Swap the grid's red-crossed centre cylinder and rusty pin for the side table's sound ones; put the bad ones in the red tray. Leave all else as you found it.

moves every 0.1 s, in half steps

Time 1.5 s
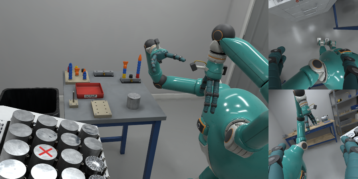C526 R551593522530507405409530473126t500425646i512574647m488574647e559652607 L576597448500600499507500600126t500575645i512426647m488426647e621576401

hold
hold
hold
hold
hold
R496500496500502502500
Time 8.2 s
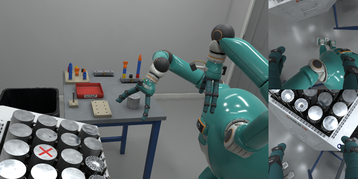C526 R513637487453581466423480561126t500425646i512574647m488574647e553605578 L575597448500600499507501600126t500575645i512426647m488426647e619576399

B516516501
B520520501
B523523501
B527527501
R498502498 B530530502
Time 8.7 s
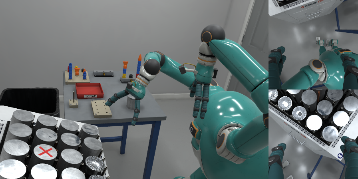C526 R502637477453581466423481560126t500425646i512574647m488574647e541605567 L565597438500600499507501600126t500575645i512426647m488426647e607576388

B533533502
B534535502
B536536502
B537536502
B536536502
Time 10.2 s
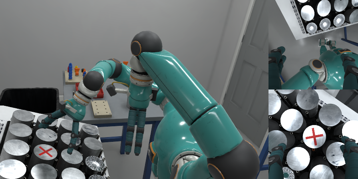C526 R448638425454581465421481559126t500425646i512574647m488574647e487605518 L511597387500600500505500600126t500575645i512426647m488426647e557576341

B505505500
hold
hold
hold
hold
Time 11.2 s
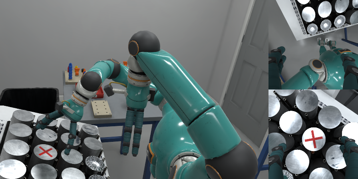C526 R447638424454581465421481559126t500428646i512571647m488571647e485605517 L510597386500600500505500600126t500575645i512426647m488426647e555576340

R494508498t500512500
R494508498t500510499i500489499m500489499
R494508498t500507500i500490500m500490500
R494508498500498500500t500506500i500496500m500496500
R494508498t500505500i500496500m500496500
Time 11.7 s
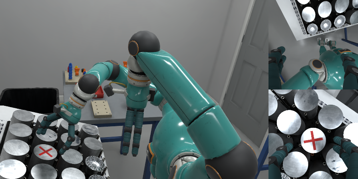C526 R445640423454581464421481558096t500443646i512556647m488556647e485607516 L510597386500600500505500600126t500575645i512426647m488426647e555576340

R496506498t500503501i500493500m500493500
R498504498t500498500i500498500m500498500
Rt500501500i500498500m500498500
Rt500515500i500490500m500490500
Rt500502499i500501500m500501500
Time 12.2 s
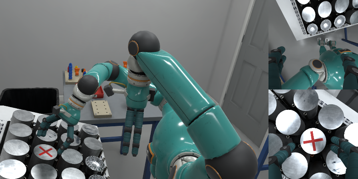C526 R444641423454581464421481558085t500448646i512550647m488550647e484607516 L510597386500600500505500600126t500575645i512426647m488426647e555576340

R500502500t500498499
R496514490
R490528482
R488536482
R486540490
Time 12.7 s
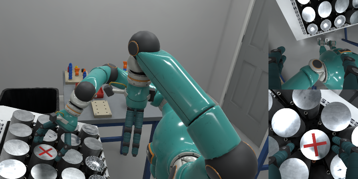C526 R443646420454581464421481558090t500446645i512553647m488553647e483610514 L510597386500600500505500600126t500575645i512426647m488426647e555576340

R488536494
R492530498
R496518500
hold
hold
hold
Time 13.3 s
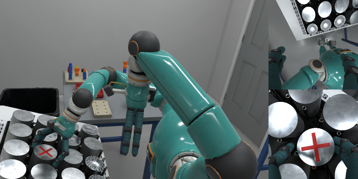C526 R441653419454581464421481558090t500446645i512553647m488553647e482614513 L510597386500600500505500600126t500575645i512426647m488426647e555576340

Rt500507500i500496500m500496500
hold
Ri500496500m500495500
Ri500501500m500501500
Ri500501500
hold
Rt500502500
hold
Rt500502500
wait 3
Rt500497500m500499500
Rt500506500i500492500m500492500
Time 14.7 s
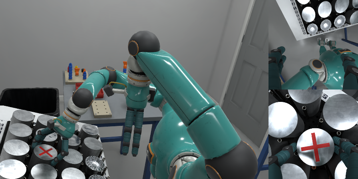C526 R441653419454581464421481558080t500455645i512551647m488552647e482614513 L510597386500600500505500600126t500575645i512426647m488426647e555576340

Rt500519498i500482500m500482500
Rt500532493i500472497m500472498
Rt500533492i500472497m500471497
Rt500537490i500468495m500468495
R502490500
R506472500
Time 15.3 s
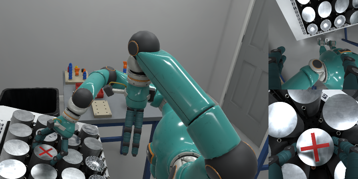C526 R441652419454582465421481558073t500458645i512548647m488548647e482614513 L510597386500600500505500600126t500575645i512426647m488426647e555576340

R512446500
R518422504
R524404508500500502500
R528392510
R528398524500502500500
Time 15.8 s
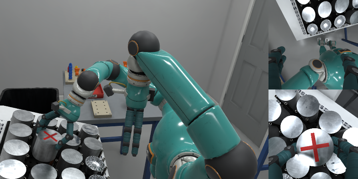C526 R446633420454582465421481558073t500457645i512547647m488548647e485604513 L510597386500600500505500600126t500575645i512426647m488426647e555576340

R524418552500508500500
R516444582500516498500
R511472600500524496500
R507492608500528496500e524490578
R505500608500528496500e526496578
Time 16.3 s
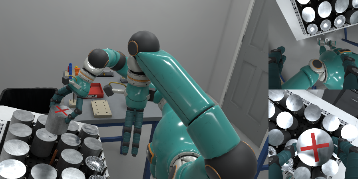C526 R449621443451583472431483570073t500458645i512547647m488548647e491597528 L510597386500600500505500600126t500575645i512426647m488426647e555576340

R505502608500528496500e528502576
R505504608500526496500e532506576
R503502608500524496500e536506572
R503500608502524496500e538508568
R505502608502524496500e542508566
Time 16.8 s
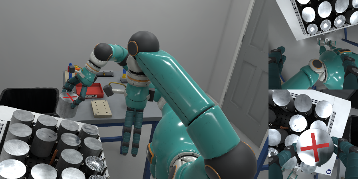C526 R450624473449585484450486585073t500458645i512547647m488548647e500600549 L509597386500600500504500600126t500575645i512426647m488426647e555576340

R505502606500526496500e546508564
R505502606498526496500e548510560
R505500608498528494500e548512554
R505500608500528494500e548514550
R503502606500528496500e550512546
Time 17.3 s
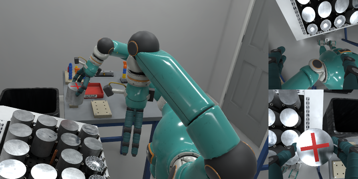C526 R450626503451587495472490596073t500458645i512547647m488548647e514603566 L509597386500600500504500600126t500575645i512426647m488426647e555577340

R503500606498528498500e554510544
R503500606498526496500e552512540
R505500608498526496500e548514534
R505502606498526496500e544512528
R503500606500526496500e542510524
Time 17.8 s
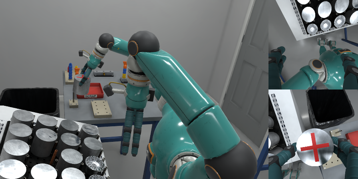C526 R450628534455589505497493600073t500458645i512547647m488548647e528607576 L510597386500600500505500600126t500575645i512426647m488426647e555576340

R503500606500528496500e538508520
R505502606498530496500e532508516
R503500606498528496500e528506512
R503500608498528498500
R503500606498526498500
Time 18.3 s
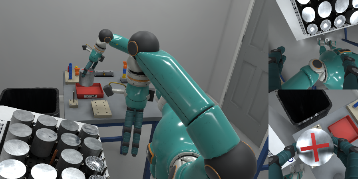C526 R450630561460591513521495598073t500458645i512547647m488548647e536609580 L509597386500600500504500600126t500575645i512426647m488426647e555577340

R503500604498524498500
R503500606498524498500
R505500606498524498500
R505500606498524498500
R503500606498526498500
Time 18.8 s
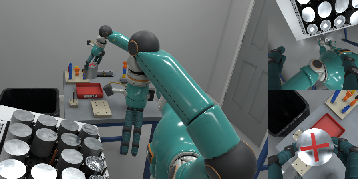C526 R451632594467593519545498589073t500458645i512547647m488548647e537611581 L510597386500600500505500600126t500575645i512426647m488426647e555576340

R501502604498526498500
R501506600498528498500
R503514596496532498500e460494482
R502534582498526498500
R500558564500514500500
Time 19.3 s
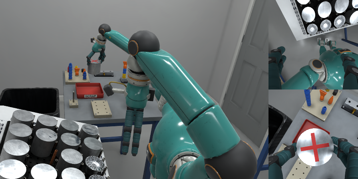C526 R451638622475594522567500574073t500458645i512547647m488548647e528611578 L510597386500600499505501600126t500575645i512426647m488426647e555576340

R500576540502504500500
R500576516
R500562498
R502542494
R502520494
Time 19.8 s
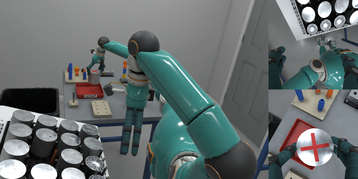C526 R451658628475594523568500573073t500458645i512547647m488548647e531617581 L510597386500600500505500600126t500575645i512426647m488426647e555576340

hold
hold
R502492498
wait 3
R502490496
hold
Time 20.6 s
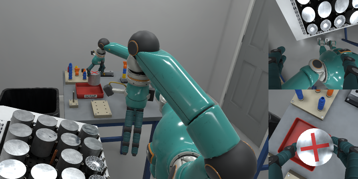C526 R451659628475594523568500573073t500458645i512547647m488548647e532618581 L510597386500600499505501600126t500575645i512426647m488426647e555576340

hold
hold
R496508496
R492526496500498500500
R494538496
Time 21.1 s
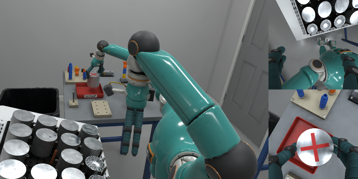C526 R450663627475594523568500574073t500458645i512547647m488548647e531619581 L510597386500600499505501600126t500575645i512426647m488426647e555576340

R500538498
R502530498
R504518500
R502512498
R502508498
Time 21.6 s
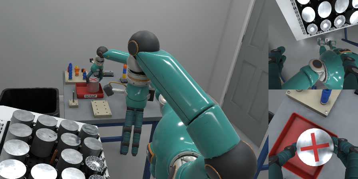C526 R450672627475594523568500574073t500458645i512547647m488548647e532621582 L510597386500600499505501600126t500575645i512426647m488426647e555576340

R502502498
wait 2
R500500498t500519497i500484499m500484499
Rt500501500i500500501m500500501
R502498498t500498500i500501500m500501500
Rt500497500i500502500m500502500
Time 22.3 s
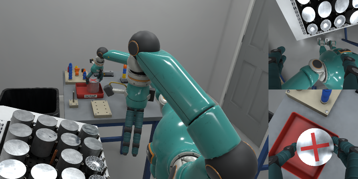C526 R450673627475594523568500574077t500456645i512549647m488550647e532621582 L510597386500600500505500600126t500575645i512426647m488426647e555576340

Rt500497500i500503500m500503500
Rt500491500i500506500m500506500
Rt500492500m500505500
Ri500501499m500501499
R500492500i500498499m500497499
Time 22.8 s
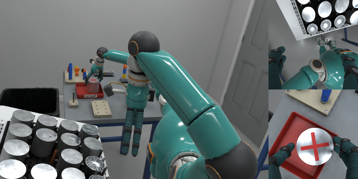C526 R450673627475594523568500574091t500447645i512554647m488555647e532621582 L510597386500600500505500600126t500575645i512426647m488426647e555576340

R500476500m500497500
R500468500i500499500
R500470500
R500478500
hold
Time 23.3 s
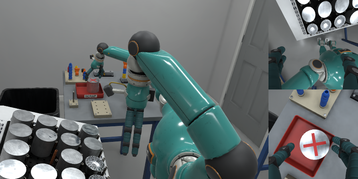C526 R450666627475594523568500574089t500446645i512553647m488552647e532620582 L510597386500600500505500600126t500575645i512426647m488426647e555576340

hold
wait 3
R498502500
hold
hold
hold
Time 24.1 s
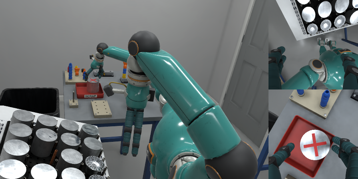C526 R450666627475594523568500574089t500446645i512552647m488552647e531620582 L510597386500600500505500600126t500575645i512426647m488426647e555576340

R500480502t500508500i500492500m500492500
R500460502t500512500i500488500m500489500
R500440498i500488500m500489500
R500426490t500507500i500488500m500488500
R500424464t500504500i500488500m500488500
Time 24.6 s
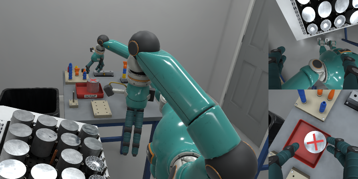C526 R450652625475594523568500574062t500458645i512537647m488538647e529617580 L510597386500600499505501600126t500575645i512426647m488426647e555576340

R500434434500498502500t500504500i500488500m500488500
R500454414498496502500t500510500i500488500m500488500
R501474404496494502500t500512500i500488500m500487500
R501488396496494502500t500512500i500489500m500488500
R501496394496494502500t500512500i500495500m500494500e522490504
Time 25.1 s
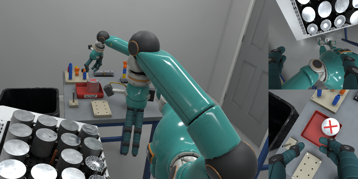C526 R450643600472594521564502577031t500472645i512520647m488520647e536614582 L510597386500600499505501600126t500575645i512426647m488426647e555576340

R499498394494494502500t500503500
R499498394494494502500t500504499i500495499m500495499
R501498394t500503500i500498500m500498500
R501498396496496500500t500505500m500499500
R499498396494494500500
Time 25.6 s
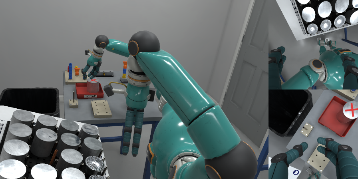C526 R450642571469594516561506579020t500479645i512517647m488517647e537612581 L510597386500600499505500600126t500575645i512426647m488426647e555576340

R499498394494494500500t500503499i500497499m500497499
R499498394496494500500t500501500i500500499m500501500
R499498396496494500500i500501500m500501500e468488484
R499498396494494500500
R499498394494494500500
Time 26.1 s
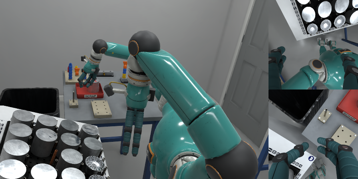C526 R450641541468594511556510582019t500481645i512518646m488517647e528610577 L510597386500600499505500600126t500575645i512426647m488426647e555576340

R501498396496496500500
R501496394496496500500
R499498394496494500500
R499498396494494500500e450486458
R499498396494494500500
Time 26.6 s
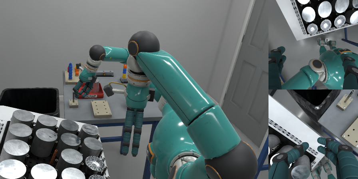C526 R451641512468594505552513584019t500481645i512518646m488517647e513608568 L510597386500600499504501600126t500575645i512426647m488426647e555576340

R501496396496494500500
R501498396496494500500
R499498396496494500500
R499498394496496500500
R499498394496496500500e458482428
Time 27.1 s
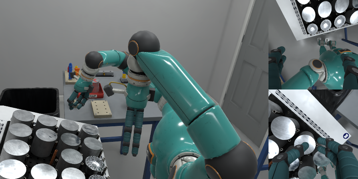C526 R451640482468595501548516586019t500481645i512518646m488517647e498605551 L510597386500600499505501600126t500575645i512426647m488426647e555576340

R499498394496496500500
R501496396496494498500
R501498396494494498500
R499498396494496500500
R499498396496496500500
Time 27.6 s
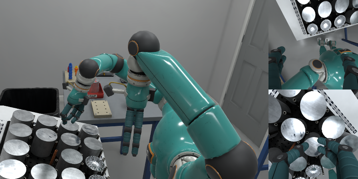C526 R451639453469595496545518588019t500481645i512518646m488517647e489602528 L510597386500600499505501600126t500575645i512426647m488426647e555576340

R499498394496494500500
R497508396496494500500
R493520406496494498500
R488538434
R484554466
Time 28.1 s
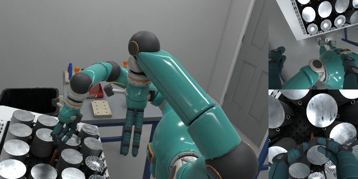C526 R449646429471595493541519589019t500481645i512518646m488517647e485604506 L510597386500600499505501600126t500575645i512426647m488426647e555576340

R484550488
R490534496
R494516498
R498506500
hold
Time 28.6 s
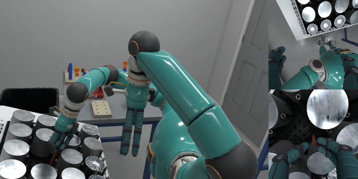C526 R447652428471595492541520589019t500481645i512518646m488517647e483608504 L510597386500600500505500600126t500575645i512426647m488426647e555576340

hold
R490504500
R482510500
R486516500
R492516500
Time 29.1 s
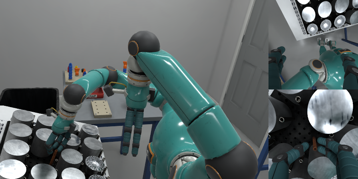C526 R445654428471595492541520589019t500481645i512518646m488517647e483610504 L510597386500600500505500600126t500575645i512426647m488426647e555576340

R496510500498500502500
hold
hold
hold
Rt500506501m500491497
hold
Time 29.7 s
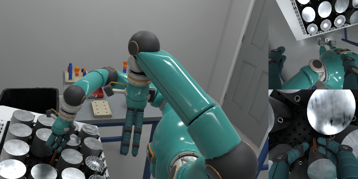C526 R444655428470595491541521589017t500482646i512518646m488516646e483611505 L510597386500600500505500600126t500575645i512426647m488426647e555576340

Rt500507500m500491497
Rt500506499m500492497
R500500498m500491497
Rm500492497
hold
Rt500502500
Rt500503500
Rt500504500
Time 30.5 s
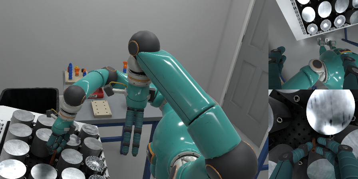C526 R444655429470595491541521589006t500491646i512518646m488510645e483611505 L510597386500600500505500600126t500575645i512426647m488426647e555576340

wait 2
R500498500t500502498
R502496502
R506488502
R508482500
R506486500
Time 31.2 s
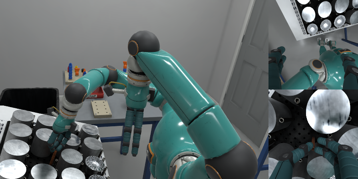C526 R445653429470595491541521589005t500491645i512518646m488510645e483610505 L510597386500600500505500600126t500575645i512426647m488426647e555576340

hold
Rt500499501
Rt500497502
Rt500493500m500506500
Rt500495498m500505499
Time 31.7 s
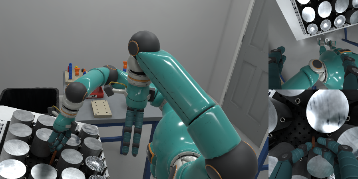C526 R445652429470595491541521589008t500488645i512518646m488508643e483609505 L510597386500600500505500600126t500575645i512426647m488426647e555576340

Rt500495498
Rt500496499m500505499
Rt500497501m500508502
Rm500508503
Rm500504502
